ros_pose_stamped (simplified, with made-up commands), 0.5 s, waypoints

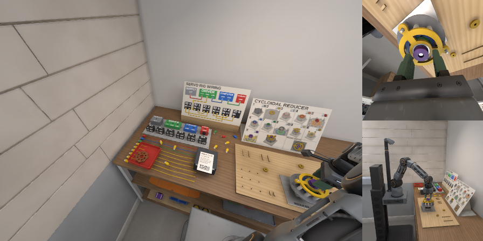R 414 -301 150, 0 0 -100, 93 -36 0, 43. Base. Head 18 42. Camera 19 193 697, 71 23 -67, 31 -95 0
pose: {position: {x: 0.4139, y: -0.3006, z: 0.1504}, orientation: {x: 0.825, y: 0.565, z: 0.000, w: 0.000}}
gripper: {position: 0.0431}
base: {forward: 0.0000, left: 0.0000, turn_left: 0.000}
head: {pan: 0.313, tilt: 0.733}

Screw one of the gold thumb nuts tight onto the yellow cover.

pose: {position: {x: 0.4635, y: -0.3997, z: 0.1548}, orientation: {x: 0.823, y: 0.569, z: 0.000, w: 0.000}}
gripper: {position: 0.0328}
base: {forward: -0.0001, left: 0.0000, turn_left: 0.000}
